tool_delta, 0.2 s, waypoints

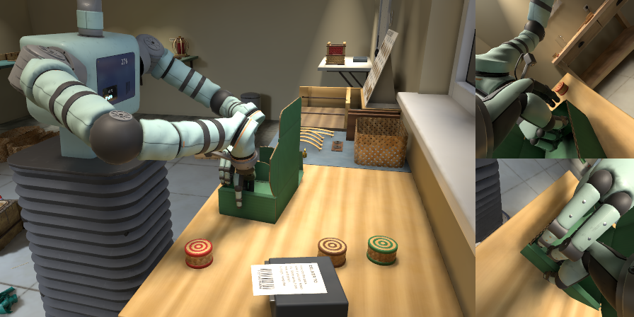R 0 444 856, -14 94 -31, 39 34 86, 10, tips 12 25 103, 14 47 104, 3 50 104. L -34 395 893, -12 92 -38, 27 40 87, 30, tips 13 -18 105, 18 -60 105, 3 -61 105. Base. Camera 1279, -1 35 94, 100 2 0

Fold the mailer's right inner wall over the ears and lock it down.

R499501501501500501490t503524490i503486494m501491496 L499505508500500500499t500500499i500499500m500499500 B500500500
